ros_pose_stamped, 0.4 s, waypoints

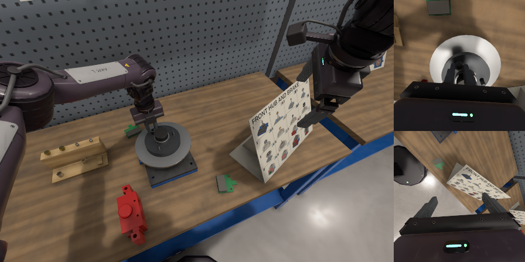R 444 -235 454, 29 0 -96, 94 -19 28, 110. L 621 182 142, 0 0 -100, 45 -89 1, 19. Base. Head 0 50. Camera 134 -1 721, 63 0 -77, 0 -100 0
right_pose: {position: {x: 0.4439, y: -0.2352, z: 0.4539}, orientation: {x: 0.764, y: 0.629, z: 0.113, w: 0.093}}
right_gripper: {position: 0.1100}
left_pose: {position: {x: 0.6206, y: 0.1816, z: 0.1420}, orientation: {x: 0.973, y: 0.231, z: 0.001, w: 0.002}}
left_gripper: {position: 0.0189}
base: {forward: 0.0000, left: 0.0000, turn_left: 0.000}
head: {pan: -0.001, tilt: 0.879}

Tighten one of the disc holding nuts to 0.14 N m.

right_pose: {position: {x: 0.4443, y: -0.2352, z: 0.4537}, orientation: {x: 0.761, y: 0.632, z: 0.114, w: 0.093}}
left_pose: {position: {x: 0.6200, y: 0.1814, z: 0.1445}, orientation: {x: 0.954, y: 0.299, z: 0.001, w: 0.002}}
left_gripper: {position: 0.0331}
head: {pan: 0.010, tilt: 0.879}
